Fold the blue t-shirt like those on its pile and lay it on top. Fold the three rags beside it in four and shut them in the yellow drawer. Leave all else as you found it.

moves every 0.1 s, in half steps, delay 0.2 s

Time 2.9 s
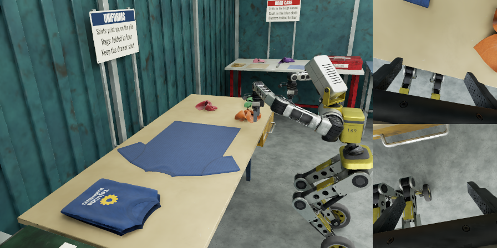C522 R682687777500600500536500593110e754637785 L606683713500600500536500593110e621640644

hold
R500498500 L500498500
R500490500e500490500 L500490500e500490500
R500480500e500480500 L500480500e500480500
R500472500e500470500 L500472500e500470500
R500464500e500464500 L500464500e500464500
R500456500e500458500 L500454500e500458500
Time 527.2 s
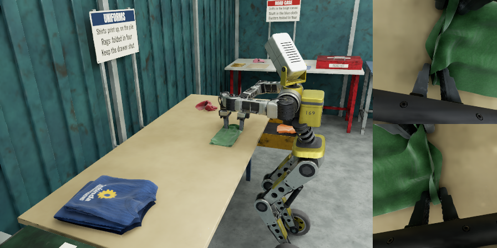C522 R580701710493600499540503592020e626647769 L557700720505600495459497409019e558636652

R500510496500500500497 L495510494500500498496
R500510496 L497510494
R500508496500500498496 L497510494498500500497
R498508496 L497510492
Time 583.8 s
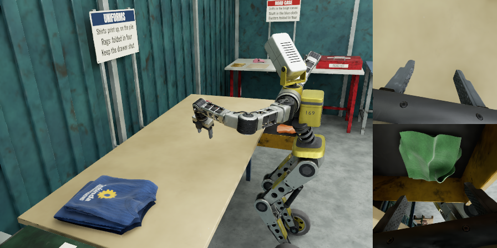C522 R670709743477583449597514480100e706597754 L516671630512591539573519434069e559628556

Re530518483
R500500500e538522476
Re538526474
Re539528472
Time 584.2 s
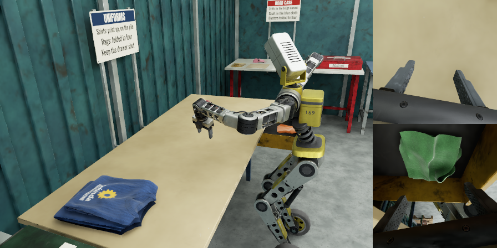C522 R670709743477583449597515480100e712600751 L516671630512591539573519434069e559627556

Re537532472
Re535534472
Re535538470
Re535542468
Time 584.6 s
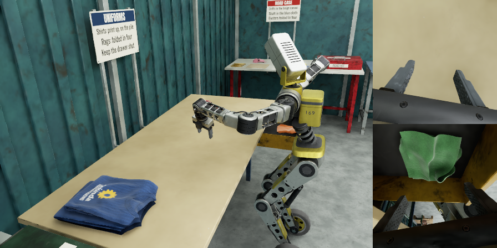C522 R670709743477583449597515480100e720607745 L516671630512591539573519434069e559628556

Re533544467
Re529550467
Re529550465
Re525554465
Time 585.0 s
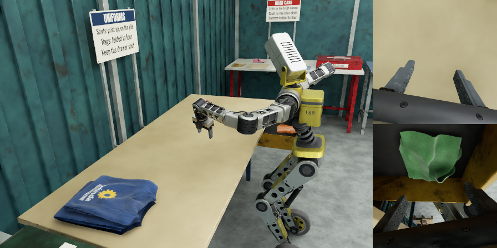C522 R670709743477583449597515480100e727617738 L516671630512591539573519434069e559628556

Re521558466
Re515552470
hold
hold
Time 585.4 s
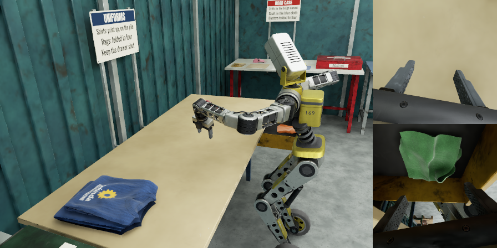C522 R670709743477583449597515480100e731628730 L516671630512591539573519434069e559628556

hold
hold
R492474519503492508497e495478513
R482446540508484515493e493476515
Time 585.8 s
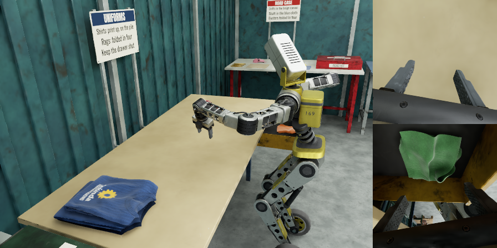C522 R670709743477583449597515480100e731629730 L516671630512591539573519434069e558628556

R477434549508480519500
R476434547508480519497
R476434547508482519500
R475438547508482519500
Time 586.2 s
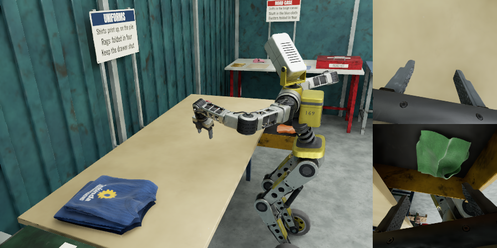C522 R666696753473583450596528494090e730626733 L516671630512591539573519434069e559628556

R454452545512480517500
R432468541517480512500e477516551
R419476538521482512500e468516558
R419476538521482512500e462512560
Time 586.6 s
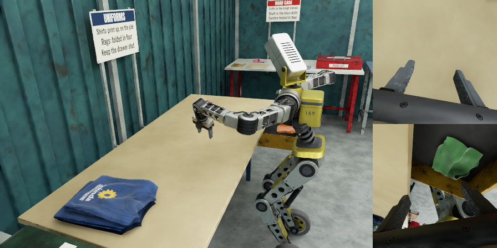C522 R656685762470584454592538511090e726628741 L516671630512591539573519434069e559628556

R421476538521482510500e460508558
R422476540521482510500e456508559
R422476540521482512500
R420474540521482512500
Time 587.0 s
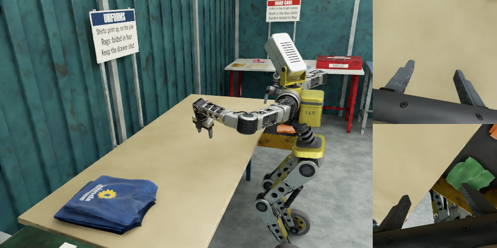C522 R639680771470588463586542530090e718630753 L516671630512591539573519434069e559628556

R419474538521482512500
R419476538521482512500
R421476538521482512500
R421476538521482510500
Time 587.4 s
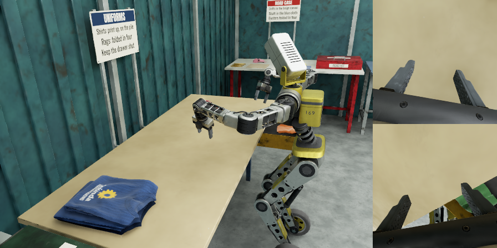C522 R622675779466590473577543548090e706630765 L516671630512591539573519434069e559628556

R421484536523484506500
R421492534522484502503
R423496532524484502500
R423498532524482502500
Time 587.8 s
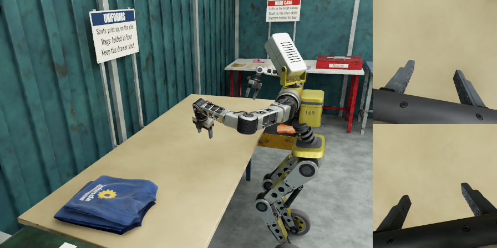C522 R605671787465592483567537564093e691630773 L516671630512591539573519434069e559628556

R423498532524484500500
R423496532524484500504
R423496532524484500500e425494512
R423496532524484500500e424490508
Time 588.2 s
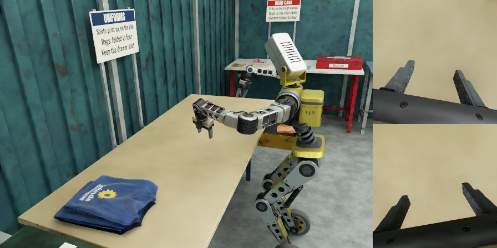C522 R588670794467594495558524578097e675630778 L516671630512591539573519434069e559628556

R423496534524482502500e424492506
R423496534524482502503e424496502
R421494532524484502500e427492495
R427496529522486500500
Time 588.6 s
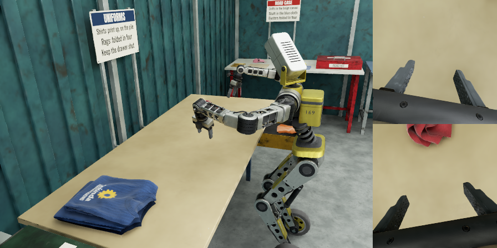C522 R571669801467594507547510588100e659629780 L516671630512591539573519434069e559627556

R454496519514490501500
R484498506506496501500
hold
hold
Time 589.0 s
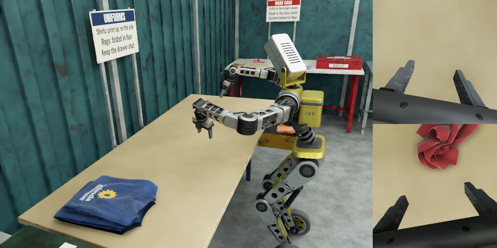C522 R561669805466593515540500592100e649628779 L516671630512591539573519434069e558628556

R492516525500508502490
R485528548501514506480
R479536556501516508500
R479534554501516508490
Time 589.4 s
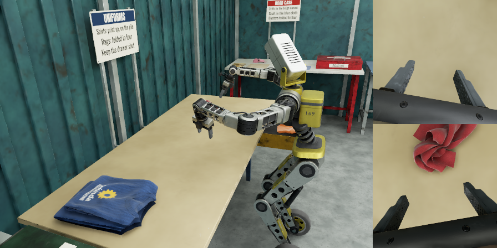C522 R559672810465592517545500589080e647629778 L516671630512591539573519434069e559628556

R481534554501516508500
R481534556501516508490
R481534556501516508500
R481530550503516508500
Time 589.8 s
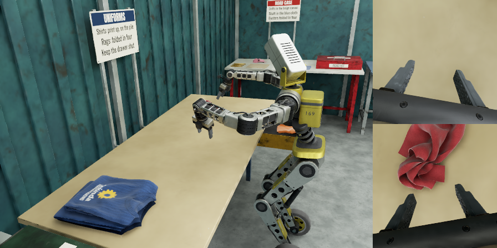C522 R555679823462590522555503583060e640632777 L516671630512591539573519434069e558628556

R489520531503510506500
hold
R500500502
hold
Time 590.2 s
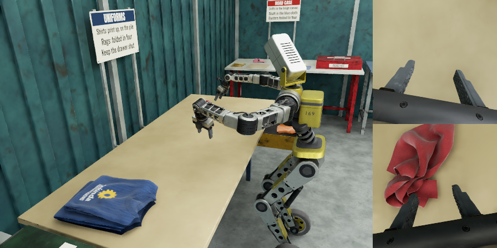C522 R553684829460588525561505579060e634635775 L516671630512591539573519434069e558628556

hold
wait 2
R502500500
R506500497 B502500500
R510500497 B505500500
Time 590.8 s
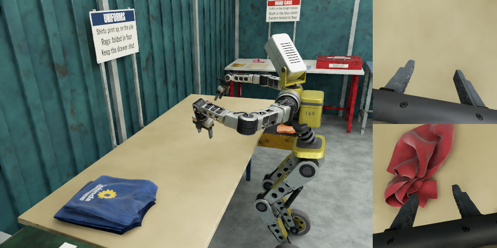C522 R553684830460588526561505579060e634635775 L516671630512591539573519434069e559628556

R512500495 B508500500
R515500492 B510500500
R521500490 B511500500
R525502489 B513500500
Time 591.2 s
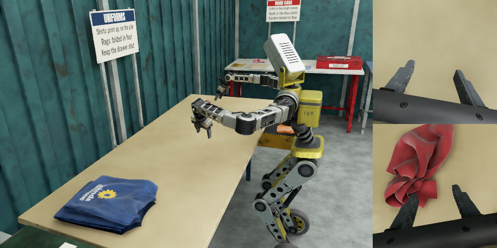C522 R553684830460588526561505579060e636635778 L513671631512591539573519434069e556628557

R525500489 B514500500
R525500489 B515500500
R527500487 B515500500
R527500487 B515500500
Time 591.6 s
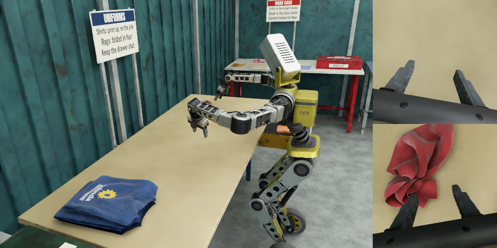C522 R553684830460588526561504579060e639635782 L508671633512591539573519434069e550628559

R525500489e531492505 B515500500
R525500489 B514500500
R523500490 B513500500
R521502492 B511500500
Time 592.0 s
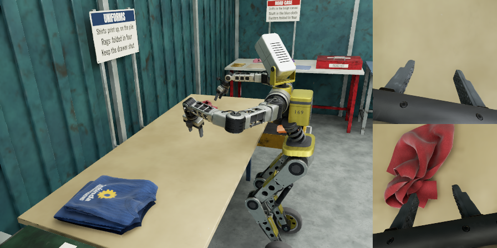C522 R552683830460588526561505579060e640633786 L502671636512591539573519434069e544627562

R515500492 B509500500
R512500495 B507500500
R508500495 B505500500
hold
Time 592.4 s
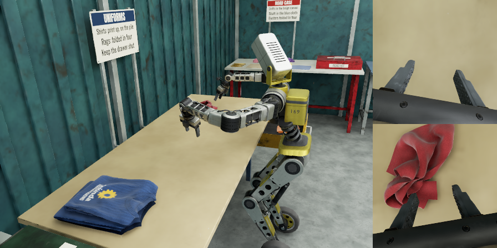C522 R552684830460588526561505579060e641633788 L498671638512591539573519434069e541628564

hold
R500498500
hold
hold
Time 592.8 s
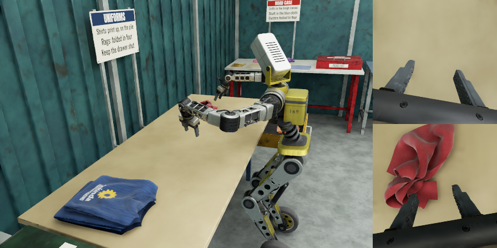C522 R552684830460588526561505579060e641633788 L498671638512591539573519434069e540628564

R500500500
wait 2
R500502498504486496500
R500504496505472491497
R498504496507466489500
R498504498507466489500
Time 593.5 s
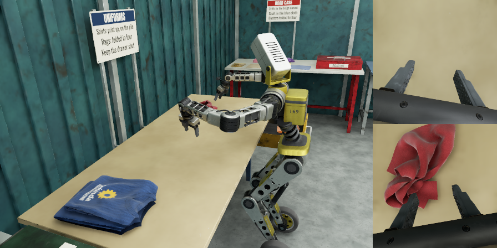C522 R552684829460589524555502583060e640634788 L498671638512591539573519434069e540628564

R500504496507468491500
R500506496507468491497
R500506496507466489500
R500504496507466489500
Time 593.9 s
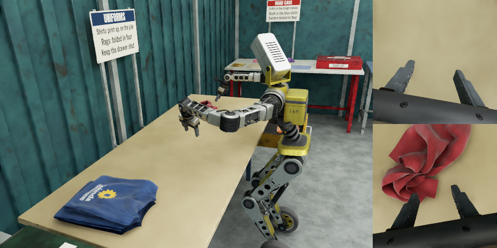C522 R552685829461590519533494594054e638634788 L498671638512591539573519434069e540628564

R500504496507468489500
R500504498507468491497
R498504498507466491500
R500504498507466489500
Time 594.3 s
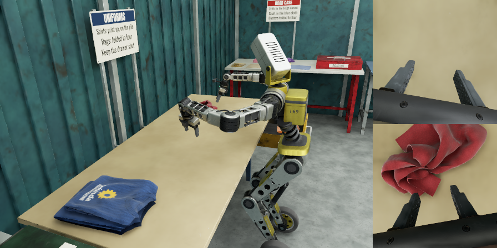C522 R552686828465592514508488599051e636634788 L498671638512591539573519434069e540628564

R500504496507466489500
R500504496507466491497
R502504498507468489500
R500504498507468489500
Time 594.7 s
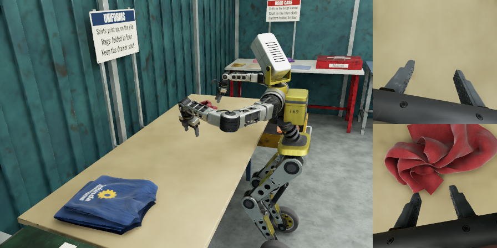C522 R552687827468594511481483597048e632634787 L498671638512591539573519434069e540628564

R500504498507468489500e482494498
R500504498507466491497
R500504498507466491500
R500506496507468489500
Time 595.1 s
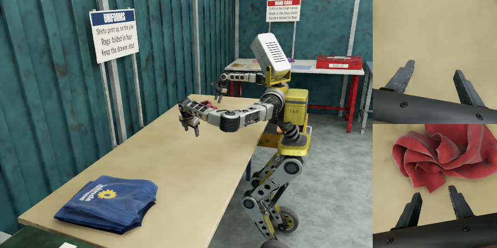C522 R552688827473596508457480588045e629634787 L498671638512591539573519434069e540627564

R502506498507468489500
R502504498507466489497
R502504500507466491500
R500504498507468491500
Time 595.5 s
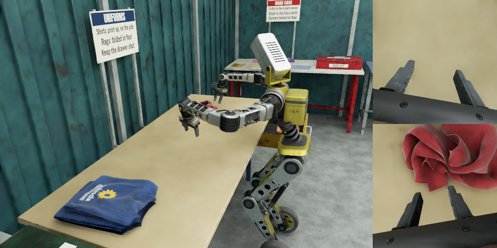C522 R552689826479597507435480573042e626634786 L498671638512591539573519434069e540628564

R500504498507468489500
R500504498507466489497
R500504498507466489500
R500504500507468491500
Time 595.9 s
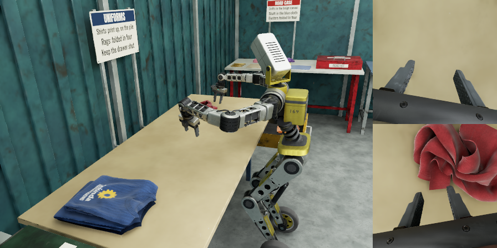C522 R552690826484598507418483554039e623634785 L498671638512591539573519434069e540628564

R500504500507468491500e492494497
R500504498507466489497
R500502498507466489500
R500508500507470491500
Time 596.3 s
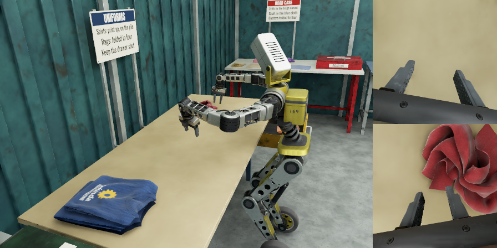C522 R552691826489599509406487531036e620633784 L498671638512591539573519434069e540627564

R502524500504482496500
R502540500502494498500
R500530500
hold
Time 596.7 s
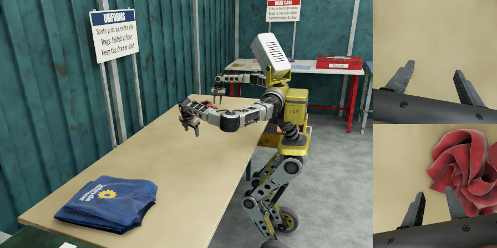C522 R552694825493599511401491513036e619635784 L498671638512591539573519434069e540627564

hold
hold
R504508502498500500500
R508514503496500500500
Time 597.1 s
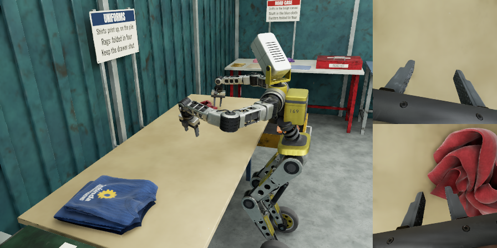C522 R552697826493599512401491513036e619636784 L498671638512591539573519434069e540627564

R506512501
R502504500
hold
hold
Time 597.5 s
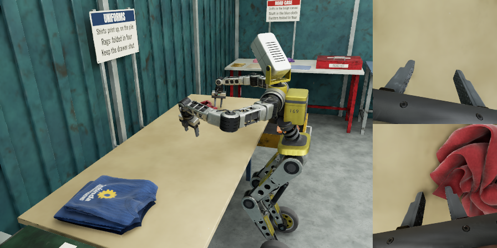C522 R553699826493599510401491513036e619637784 L498671638512591539573519434069e540627564

R500502500
R500506500
R500508502
R498508502
R498508500
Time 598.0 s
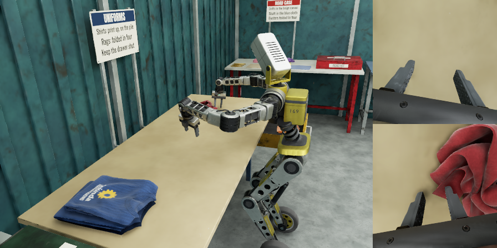C522 R553700826493599510401491513036e619637784 L498671638512591539573519434069e540627564

R500508500
R500510500
hold
hold
